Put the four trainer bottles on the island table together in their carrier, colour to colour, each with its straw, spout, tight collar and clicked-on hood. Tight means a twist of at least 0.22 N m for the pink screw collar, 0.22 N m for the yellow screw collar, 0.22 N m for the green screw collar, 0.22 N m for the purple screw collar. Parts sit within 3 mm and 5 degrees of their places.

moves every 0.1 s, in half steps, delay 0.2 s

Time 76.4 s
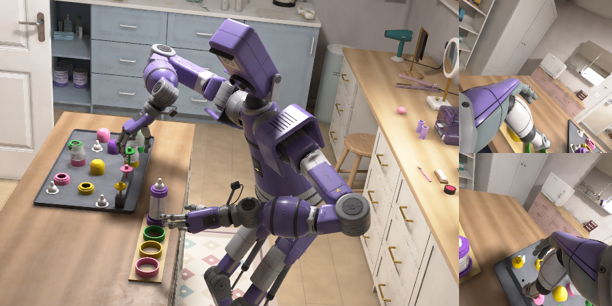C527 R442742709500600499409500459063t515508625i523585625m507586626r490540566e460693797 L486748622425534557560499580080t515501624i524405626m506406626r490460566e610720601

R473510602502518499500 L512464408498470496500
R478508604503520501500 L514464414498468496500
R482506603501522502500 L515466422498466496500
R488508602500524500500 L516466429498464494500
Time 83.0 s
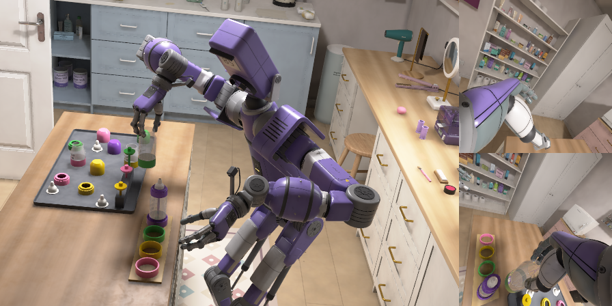C527 R460708669500600501435501424036t515518625i523569625m506570626r490542556e450673755 L495726570410542494493500600080t515501624i524405626m506406626r490460566e611714601

R532552420498478501500e496520428
R522580443498486501500e491536447
R512602467498492501500e487546469
R505610485
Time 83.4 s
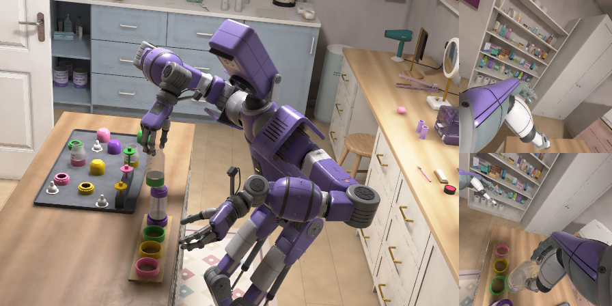C527 R468716650500600501450501413036t515518625i523569625m506570626r490543556e449676739 L495726570410542494493500600080t515501624i524405626m506406626r490460566e611714601

R499606498
R498600501
R499578503
R501552502e497522497
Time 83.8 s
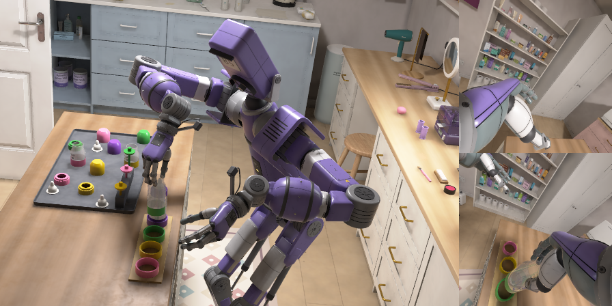C527 R469738647500600500452500412036t514518625i523569625m506570626r490543556e446688736 L495726570410542494493500600080t515501624i524405626m506406626r490460566e611714601

R500524500e499508498
R500508500
hold
hold
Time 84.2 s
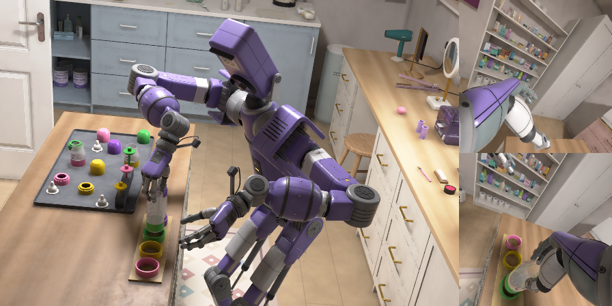C527 R469748647500600500452500412036t514518625i523569625m506570626r490543556e445692735 L495726570410542494493500600080t515501624i524405626m506406626r490460566e611714601

hold
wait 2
R498512501
R496526502
R497534503
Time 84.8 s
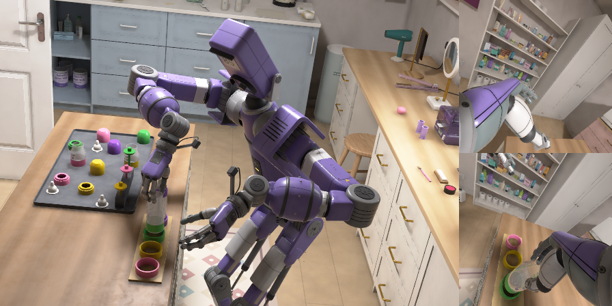C527 R469748647500600500452499412036t514518625i523569625m506570626r490543556e445692735 L495726570410542494493500600080t515501624i524405626m506406626r490460566e611714601

R499532503
R500528500
R502520499
R500512500
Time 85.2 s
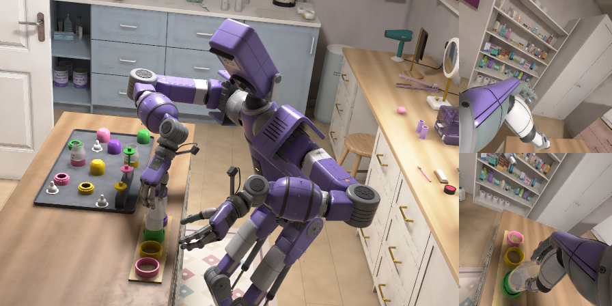C527 R468755647500600500452500412036t514518625i523569625m506570626r490543556e445697735 L495726570410542494493500600080t515501624i524405626m506406626r490460566e611714601

hold
hold
R500500500t500507499i500497499m500496499
R500498500t500500501i500499500m500499500
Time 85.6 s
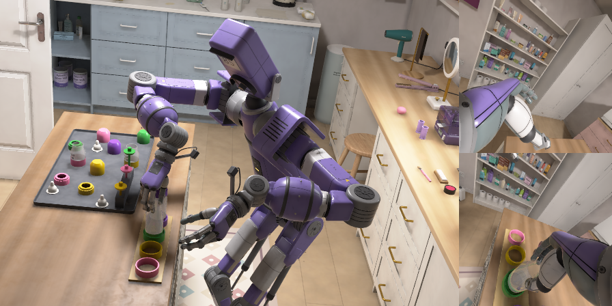C527 R468757647500600500452500412036t514518624i523569625m506570626r490543556e445698735 L495726570410542494493500600080t515501624i524405626m506406626r490460566e611714601

Rt500499500i500501500m500501500
R500498500t500499500i500502500m500502500
Rt500499499i500503500m500503500
R500496500t500498500i500503500m500503500
R500476500t500497500i500503500m500503500
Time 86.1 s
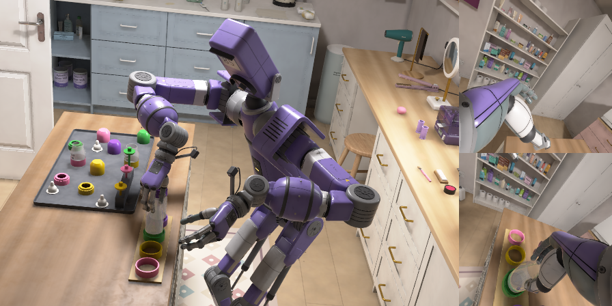C527 R468757647500600500452500412040t514516625i524570625m506572626r490543556e445698735 L495726570410542494493500600080t515501624i524405626m506406626r490460566e611714601

R499452503t500499500i500503500e503464507
R493430516t500501500i500503500m500503500r500499501
R489418535t500503500m500502499r500499505
R480430560502502499500t501503500r500497507
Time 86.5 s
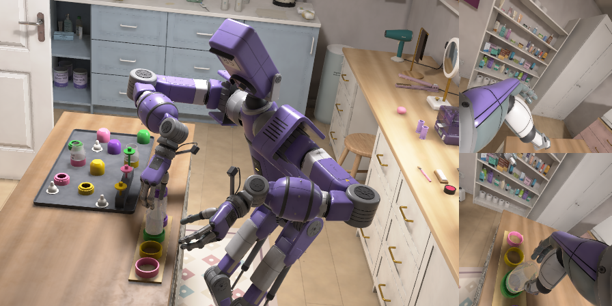C527 R468750648500600500452499412046t514514625i524574625m506575626r490543556e445691737 L495726570410542494493500600080t515501624i524405626m506406626r490460566e611714601

R470448579502506499500r500498507
R465468593502506499500r500499505e505486602
R463484598500506500500r500500503
R463496600500506500500
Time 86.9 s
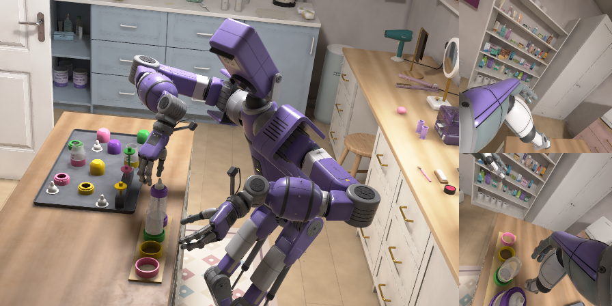C527 R463736662500600500449500414045t515517625i524576625m506577625r490540563e445686756 L495726570410542494493500600080t515501624i524405626m506406626r490460566e611714601

R465502599502506499500r500500501
R463508600502504499500
R463512598502504499500e542528608
R464514595502506499500e551524602
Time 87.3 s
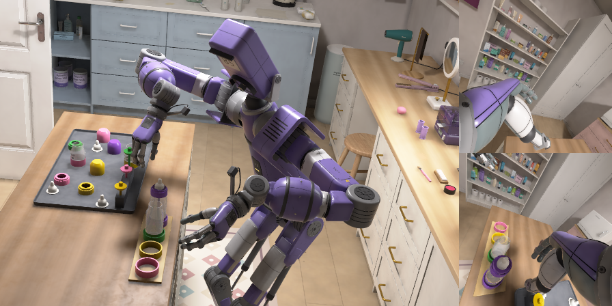C527 R454736686500600500446500416045t515517625i524576625m506577625r490540566e450691781 L495726570410542494493500600080t515501624i524405626m506406626r490460566e611714601

R464516597500506500500
R465520599500506500500
R464522597502506499500
R464522595502506499500
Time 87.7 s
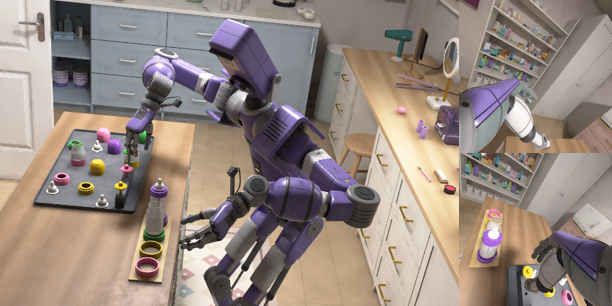C527 R448739705500600499443499418045t515517625i524576625m506577625r490540566e464698803 L495726570410542494493500600080t515501624i524405626m506406626r490460566e611714601

R465524593502506499500
R468524589500506500500
R471522581500504500500
R478518561
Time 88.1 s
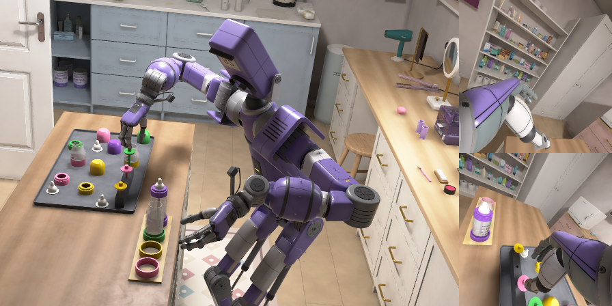C527 R440744725500600500439500421045t515517625i524576625m506577625r490540566e480705817 L495726570410542494493500600080t515501624i524405626m506406626r490460566e611714601

R486512538502502499500
R492506518
hold
hold
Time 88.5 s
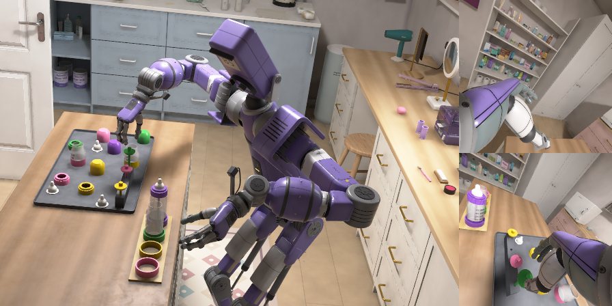C527 R436747737500600500438500422045t515517625i524576625m506577625r490540566e487707821 L495726570410542494493500600080t515501624i524405626m506406626r490460566e611714601

hold
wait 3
R500508500t500505500i500495500m500495500
R500518500
R500522500t500505500i500495500m500495500
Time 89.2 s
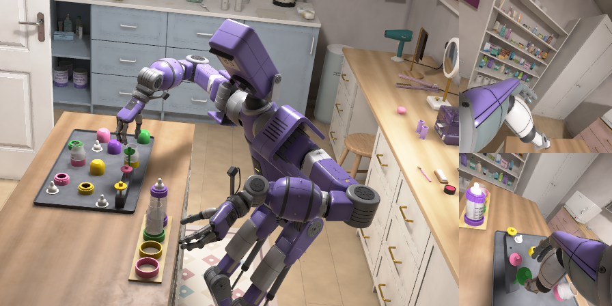C527 R436748737500600500438500422043t515518625i524575625m506576625r490540566e487706821 L495726570410542494493500600080t515501624i524405626m506406626r490460566e611714601

R500518500t500505500i500495500m500495500
R500518500t500504500i500495500m500495500
R500518500t500505500i500495500m500495500e504506500
R500516500t500505500i500495500m500495500e504506500
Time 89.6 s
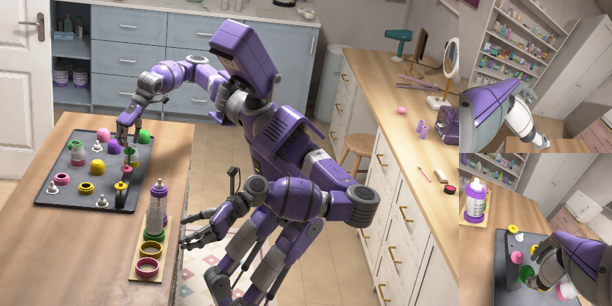C527 R436753737501600500438501422028t515524625i524567625m506568625r490540566e488707821 L495726570410542494493500600080t515501624i524405626m506406626r490460566e611714601

R500512500t500505500i500495500m500495500e504504500
R500512500t500505500i500495500m500495500e504500500
R500512500t500505500i500495500m500495500e503502501
R500510500t500505500i500495500m500495500
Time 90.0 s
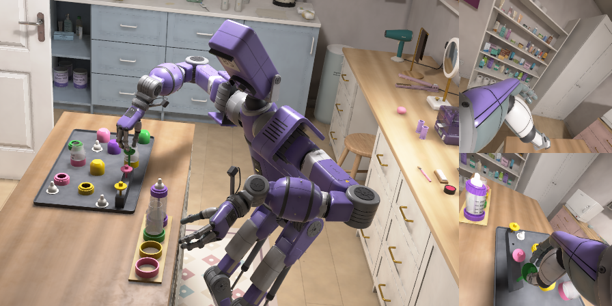C527 R436755737500600500438500422018t515529625i524562625m506563625r490540566e488707821 L495726570410542494493500600080t515501624i524405626m506406626r490460566e611714601

R500506500t500505500i500495500m500495500
R500502500t500505500i500494500m500495500
Rt499501500i500494500m500499500
Rt499502499m500499499
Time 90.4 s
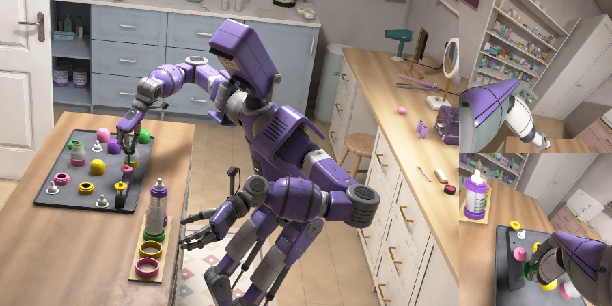C527 R436756737500600500438500422008t516534625i524556626m506558626r490540566e488708821 L495726570410542494493500600080t515501624i524405626m506406626r490460566e611714601

R500502500t500508497i499498498m500497498
Rt501514496i499497498m499494498r500500497
Rt502513496
Rt501511497r500500497
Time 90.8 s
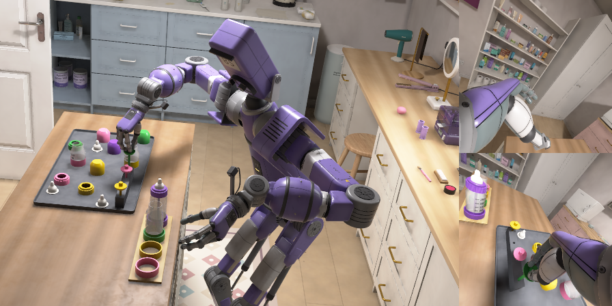C527 R436757737501600500438500422006t515535624i524554625m506558625r490540565e488708821 L495726570410542494493500600080t515501624i524405626m506406626r490460566e611714601

Ri499496498m500494497r500500497
R500496500
R500478500
R500454500r500501497
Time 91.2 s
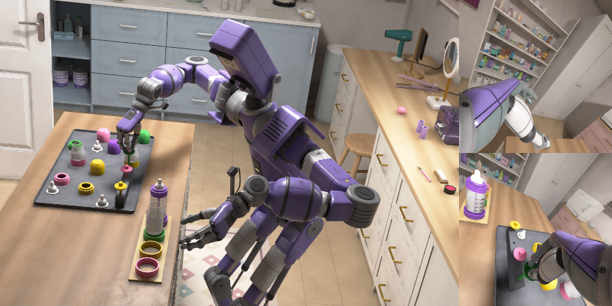C527 R436756737501600500438500422005t515536624i524554625m506557625r490540561e488708821 L495726570410542494493500600080t515501624i524405626m506406626r490460566e611714601

R501428497
R501410491
R502406473r500501498
R506410452500500500500t501512496i498495498m500493497r500501498
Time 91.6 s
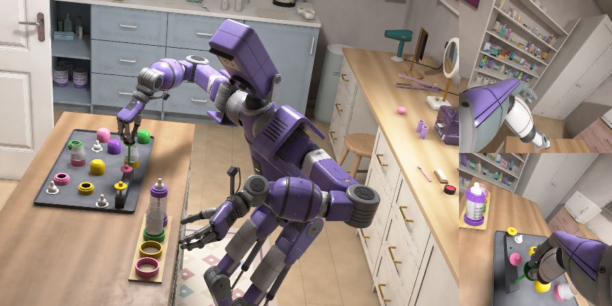C527 R436742737500600500438500422005t515536624i524554625m506558625r490541558e486706820 L495726570410542494493500600080t515501624i524405626m506406626r490460566e611714601

R508428432500496500500t501513495i498494498m500492496
R511444417500492500500r500501499
R514458408500492500500e429458434
R513468401500492500500t501513496m499492497e432454429
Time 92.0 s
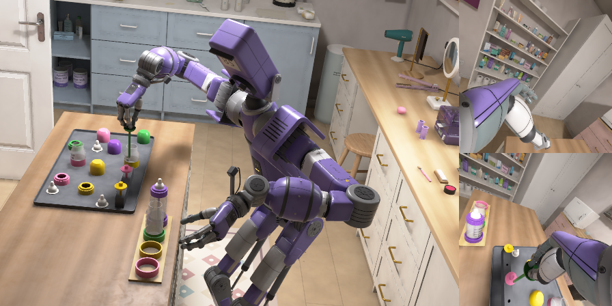C527 R438726723500600500440500420005t516536624i523554625m506557625r490543556e472700811 L495726570410542494493500600080t515501624i524405626m506406626r490460566e611714601

R516476398500492500500t501510497i499497499m499494498e436458425
R521484400500494500500i499496499e444464422
R527488402498494501500m500494497e453464418
R532490400498492501500e458466414
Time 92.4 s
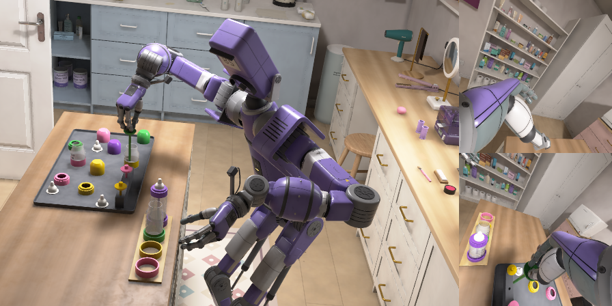C527 R441720701500600501444501417005t516536624i523554625m506557625r490543556e458691794 L495726570410542494493500600080t515501624i524405626m506406626r490460566e610714601

R538492404498492501500e466468412
R543494404498492501500t500510497e471470410
R546498407500492500500e477474408
R548502411500490500500e485476407
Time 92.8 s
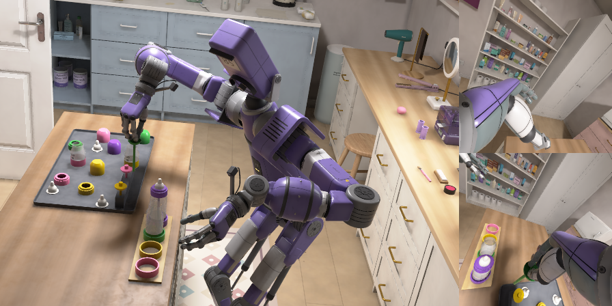C527 R449718680500600500449500414005t516536624i523554625m506557625r490543556e450683774 L495726570410542494493500600080t515501624i524405626m506406626r490460566e610714601

R550504412498490501500t500511497e491480406
R553504413498492501500e497482408
R554506417498492501500t500512496i499495498m500493497
R548506428498492501500t501513496
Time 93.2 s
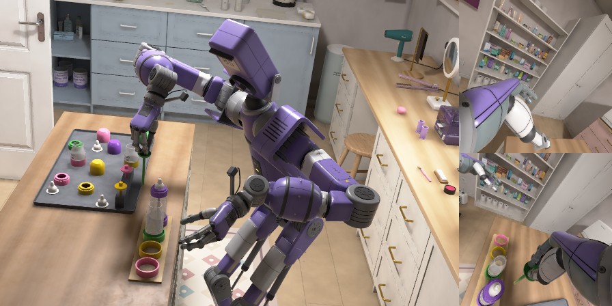C527 R462719658500600501456501410005t515536624i523554625m506557625r490543556e447678753 L495726570410542494493500600080t515501624i524405626m506406626r490460566e610714601

R539504447498494501500
R525504466500496500500
R513502484
hold
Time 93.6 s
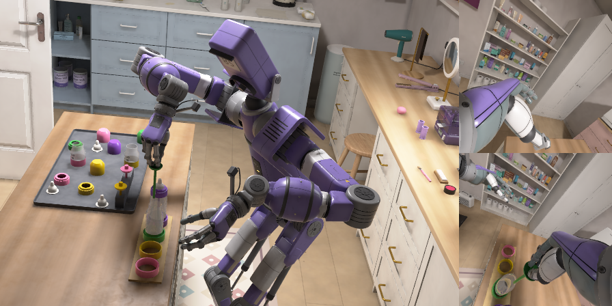C527 R469720648500600501459500409005t516536624i523554625m506557625r490543556e449677740 L495726570410542494493500600080t515501624i524405626m506406626r490460566e610714601

R500500500497500499500
hold
hold
hold
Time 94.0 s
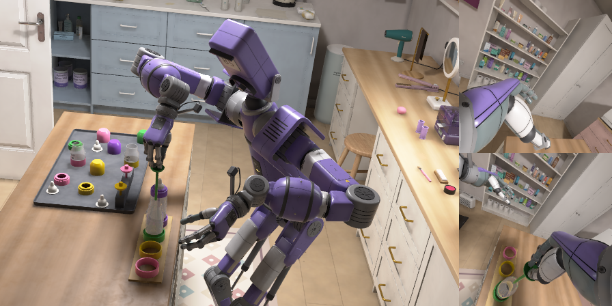C527 R469720647500600500460500409005t516536624i523554625m506557625r490543556e449677739 L495726570410542494493500600080t515501624i524405626m506406626r490460566e611714601

hold
R500514500
R502532499
R502552499e495514498
R500566500e495520493
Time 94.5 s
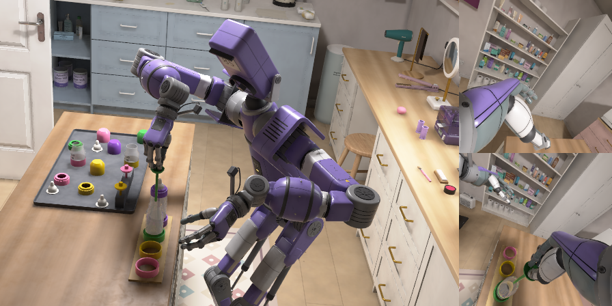C527 R469723647500600500459500409005t516536624i523554625m506557625r490543556e448679739 L495726570410542494493500600080t515501624i524405626m506406626r490460566e611714601

R500576500e491536493
R500582500
R500570500
R500554500
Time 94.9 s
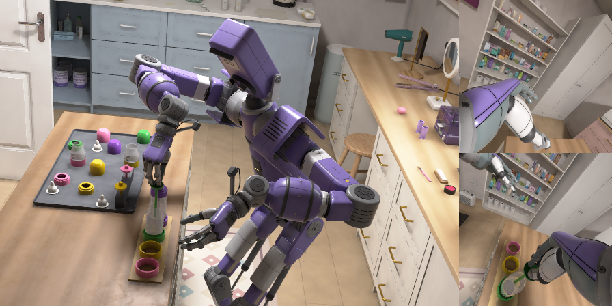C527 R469739647500600500459500409005t516536624i523554625m506557625r490543556e446686738 L495726570410542494493500600080t515501624i524405626m506406626r490460566e611715601

R500546500
R500534500
R500526500
R500520500
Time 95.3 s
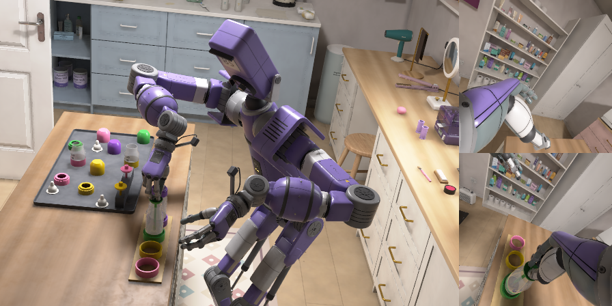C527 R469749647500600500460500409005t516536624i523554625m506557625r490543556e445692737 L495726570410542494493500600080t515501624i524405626m506406626r490460566e611715601

R500512500
hold
Rt500514495m499492496
hold
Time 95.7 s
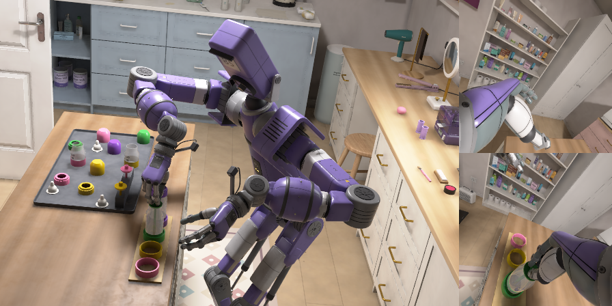C527 R469752647500600500460500409004t515536624i523554625m506557625r490543556e445694737 L495726570410542494493500600080t515501624i524405626m506406626r490460566e611715601

Rt500510496i499496498m500494497
R500498500t500503499i500499499m500498499
Rt500499500i500501500m501501500
R500496500501500502500t500499500i500502500m500501500
Rt500498500i500502500m500502500
Rt500498500i500503500m500502500
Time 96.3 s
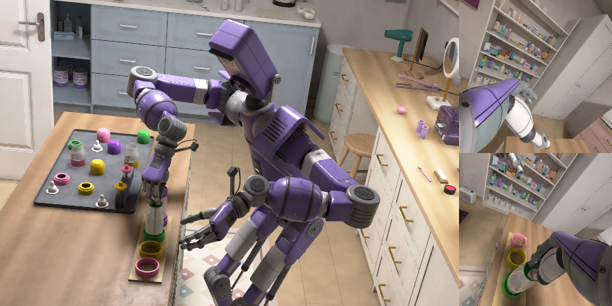C527 R469752647500600500459500409007t515535624i524555625m506559625r490543556e445694737 L495726570410542494493500600080t515501624i524405626m506406626r490460566e611715601

R500496500t500495500i500508500m500506500r500499501
R498476501t500490500i500513500m500511500r500499505e503478503
R493454503t500486500i500516500m500515500r500499505
R470446517t500487500i500514500m500512500r500499505
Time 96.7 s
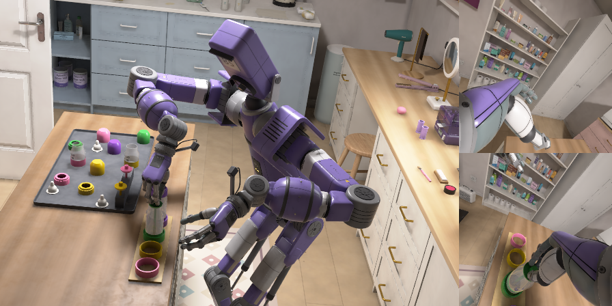C527 R469751647500600500460500409016t515531624i524561625m506563625r490543557e445692737 L495726570410542494493500600080t515501624i524405626m506406626r490460566e611714601

R443452534500502500500r500499505
R422478547499504498500m500503500r500499504
R416506552499506498500r500499503e496512573
R412524554502506499500
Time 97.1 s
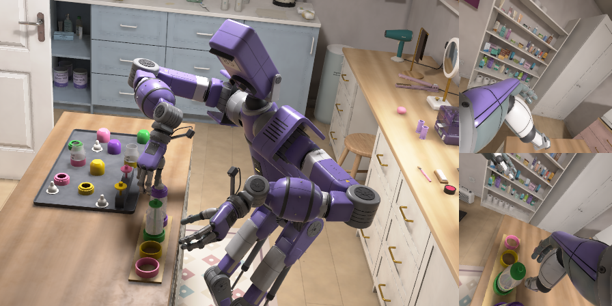C527 R461740652499600500459499409044t515517624i524576625m506576625r490541564e444689748 L495726570410542494493500600080t515501624i524405626m506406626r490460566e611714601

R411530552
R413534551500504500500
R412532554
R414530553501504502500e507518549
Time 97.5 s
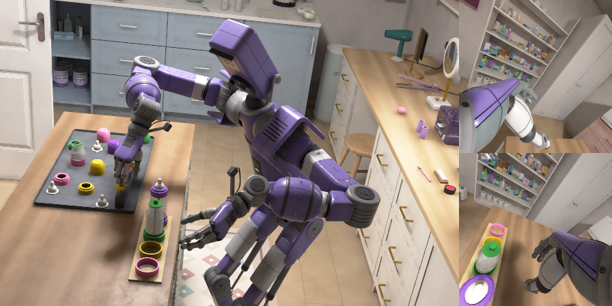C527 R440747665500600500455500411046t515516624i524577625m506577625r490540566e444694762 L495726570410542494493500600080t515501624i524405626m506406626r490460566e611714601

R415530550501504502500e507514538
R411532552500504500500e507516532
R413534551500506500500
R412530554500506500500
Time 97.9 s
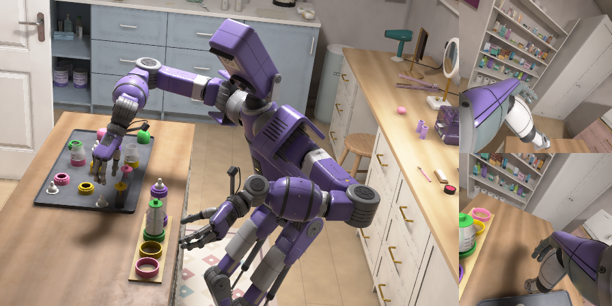C527 R423752675500600500453500412046t515516624i524577625m506577625r490540566e446698771 L495726570410542494493500600080t515501624i524405626m506406626r490460566e611714601

R414532553500506500500
R413530551
R411532552501506502500
R412532554501506502500e498516494
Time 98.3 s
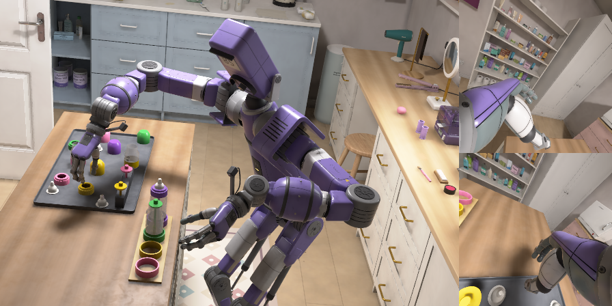C527 R402760688500600500449500414046t515516624i524577625m506577625r490540566e447703775 L495726570410542494493500600080t515501624i524405626m506406626r490460566e611714601

R415530550500506500500e497516488
R421528545e493520479
R429528542501504502500
R447520533
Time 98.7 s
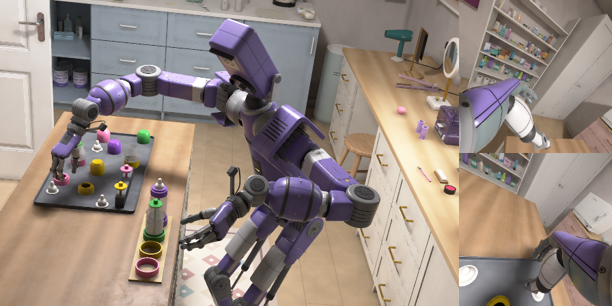C527 R385766698501600500446501416046t515516624i524577625m506577625r490540566e446707772 L495726570410542494493500600080t515501624i524405626m506406626r490460566e611714601

R465512521
R482506509
hold
R500500500500502500500
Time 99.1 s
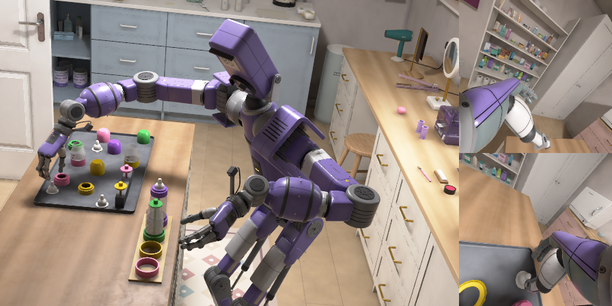C527 R375770704500600500445500416046t515516624i524577625m506577625r490540566e445710768 L495726570410542494493500600080t515501624i524405626m506406626r490460566e611714601

hold
hold
hold
hold
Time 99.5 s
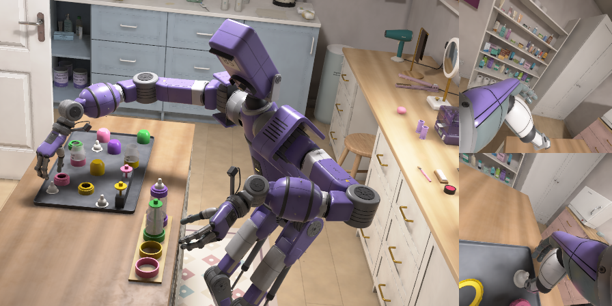C527 R375770704500600500444500417046t515516624i524577625m506577625r490540566e445710768 L495726570410542494493500600080t515501624i524405626m506406626r490460566e611714601

R500520500t500506500i500496500m500495500
R498540501
R500554500i500496500m500495500
R500556500t500504500i500496500m500495500
R501548502t500504500i500496500m500495500
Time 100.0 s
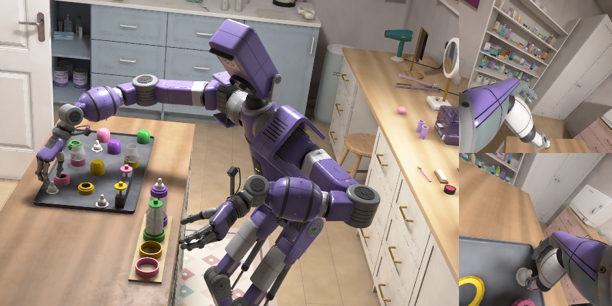C527 R375777704500600500444500417036t515522624i524573625m506573625r490540566e445714767 L495726570410542494493500600080t515501624i524405626m506406626r490460566e611714601

R500532500t500504500i500496500m500495500
R500518500t500504500i500496500m500495500
Rt500504500i500496500m500495500
Rt500499500m500499500
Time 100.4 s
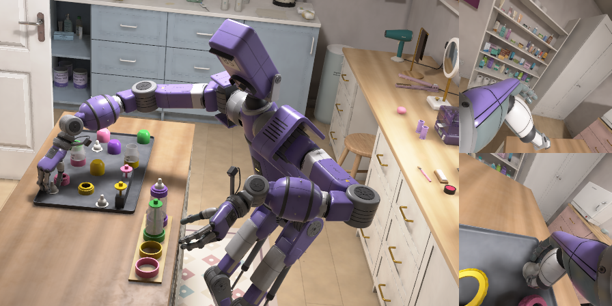C527 R375785704500600500444500417027t515525625i524568625m506567626r490540566e445718765 L495726570410542494493500600080t515501624i524405626m506406626r490460566e611714601

Rt500499500i500496501
Ri500496500
Ri500495500
Rt500504499i500498499m500498499
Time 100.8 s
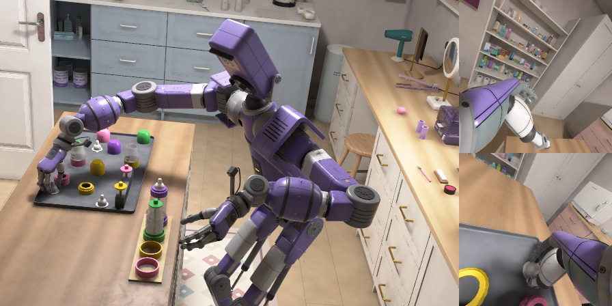C527 R375785704500600500444500417026t515524625i524564626m506566626r490540566e445718765 L495726570410542494493500600080t515501624i524405626m506406626r490460566e611714601

Rt501510498i499497499m500496499r500500499
Rt501515497i499495499m500494498r500500497
Rt501515497i499494498m500494498
Rt501509498i499495498m500496498r500500497
